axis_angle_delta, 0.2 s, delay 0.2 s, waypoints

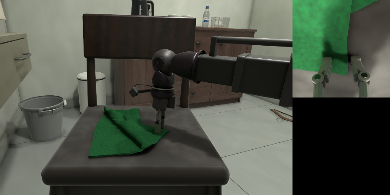R 589 300 478, -5 6 -100, 67 -74 -8, 28. Camera 135 590 755, 84 -44 -32, -46 -89 3

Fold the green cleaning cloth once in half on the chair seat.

position: 0.0 0.0 0.0; rotation: 0.94 -0.35 -0.01 0.6; gripper: 0.0
